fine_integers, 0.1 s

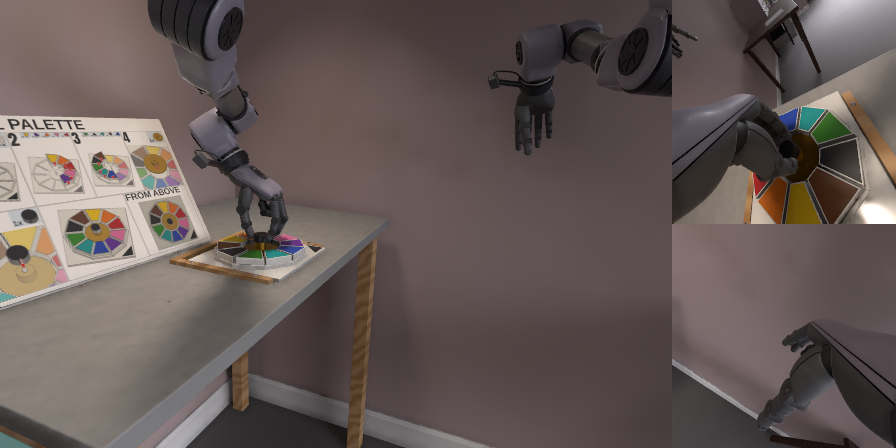R 505 -191 241, 0 -17 -99, 98 -22 4, 96, tips 15 -12 123, 26 105 124, 5 106 125, -16 106 122, -40 102 103. L 302 364 53, 0 0 -100, 0 100 0, 24, tips 14 -25 124, 22 -64 126, 5 -64 125, -11 -40 66, -27 -38 59. Base. Camera -475 128 286, 96 10 -25, 12 -99 5
50500,-19096,24111,23504,18766,-1570,9600,1502,-1206,12306,2592,10542,12444,500,10633,12532,-1610,10618,12174,-3972,10202,10319,30154,36376,5256,65,-31368,24,2406,1427,-2515,12450,2200,-6450,12586,500,-6392,12544,-1134,-4045,6584,-2706,-3770,5945,0,0,0

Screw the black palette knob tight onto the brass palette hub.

50491,-19098,24108,23500,18761,-1573,9600,1499,-1201,12307,2592,10539,12445,500,10631,12533,-1610,10615,12175,-3972,10200,10320,30179,36341,4951,367,-31431,-30,1295,1634,-3841,12101,2205,-6238,12417,500,-6247,12335,-1134,-4045,6334,-2706,-3770,5745,-1,-8,-2
